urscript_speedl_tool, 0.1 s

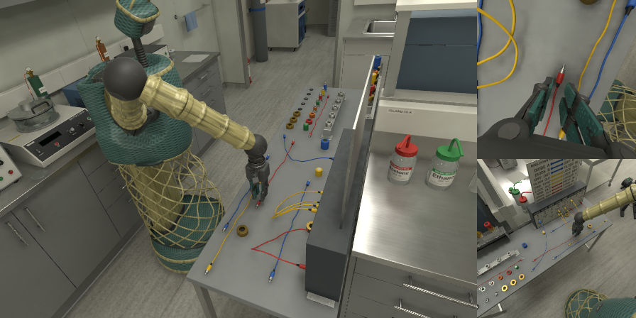R -15 833 867, -1 100 -3, -91 0 43, 23. Camera 875, -7 60 80, 99 12 0

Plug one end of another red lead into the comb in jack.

speedl(in_tool([0.001, 0.001, 0.073, 0.00, 0.00, 0.00]), a=5)
rq_move(203)
